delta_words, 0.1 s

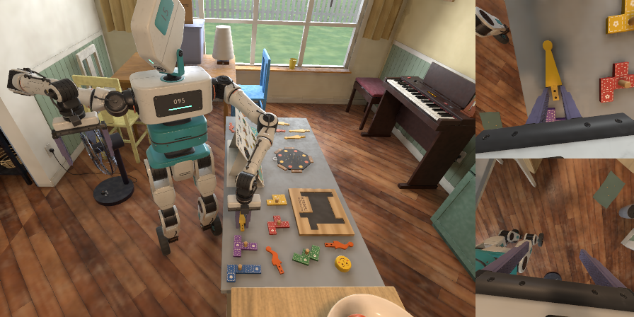R -523 597 736, 0 100 0, -90 0 -43, 128. L 50 900 672, 0 100 0, 100 0 7, 29. Base. Camera 917, 2 62 78, 100 -3 0

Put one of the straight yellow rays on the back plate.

R right 0 L down 3 tipaway 0
